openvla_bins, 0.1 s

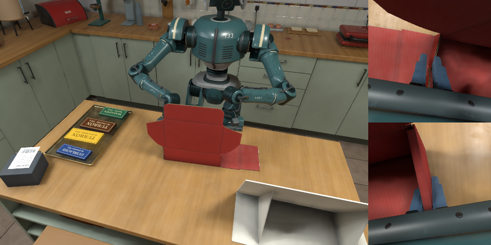R -74 105 1069, -9 96 25, -98 -13 12, 9. L 172 88 982, -7 92 38, -98 -14 15, 12. Base. Camera 778, 0 -78 -63

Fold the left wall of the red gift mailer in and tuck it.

128 128 128 128 128 128 1 146 127 127 138 129 128 0 128 128 128
